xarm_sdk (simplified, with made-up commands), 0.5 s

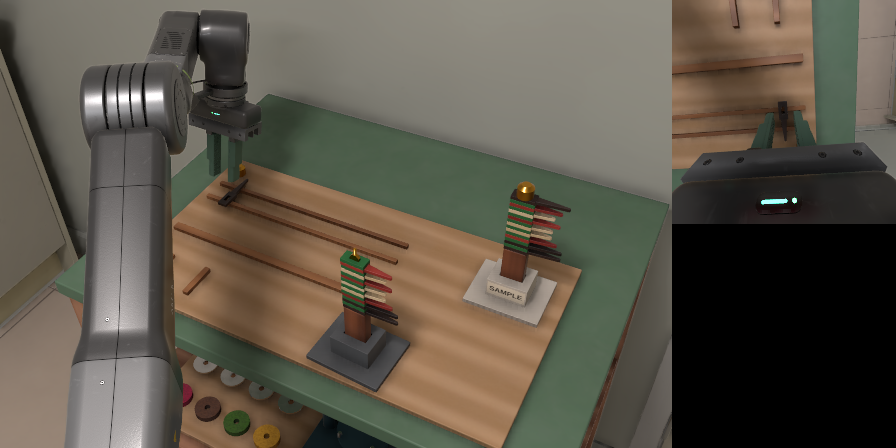R 722 222 895, -25 5 -97, 19 98 0, 27. Base. Camera -165 -300 1655, 70 26 -66, 31 -95 -4
arm.set_servo_cartesian([722.0, 222.3, 894.8, -179.9, -14.9, 168.9])
arm.set_gripper_position(209)
base.move(0.0, 0.0, 0.0)

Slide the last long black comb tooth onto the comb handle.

arm.set_servo_cartesian([721.8, 221.4, 878.6, -180.0, -14.7, 168.9])
base.move(0.1, 0.0, 0.0)
